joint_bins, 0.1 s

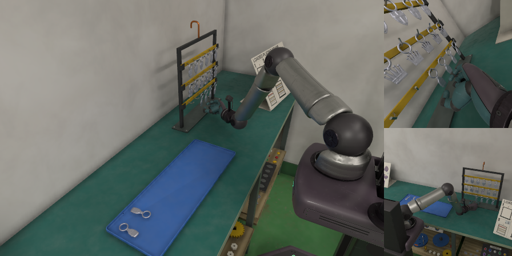R joints 44 74 9 81 -10 -57 76, 666 -387 851, 98 10 -20, 11 -99 5, 15, tips 17 26 107, 17 68 108, 7 44 74, -10 40 66, -21 39 60. Torso joints 675. Base. Camera 148 719 1496, 40 -74 -54, -89 -46 -1

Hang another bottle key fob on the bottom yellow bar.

125 125 120 134 108 123 126 40 128 128 128 128 128 128 128 128 128 128 128 128 128 128 128 128 128 128 128
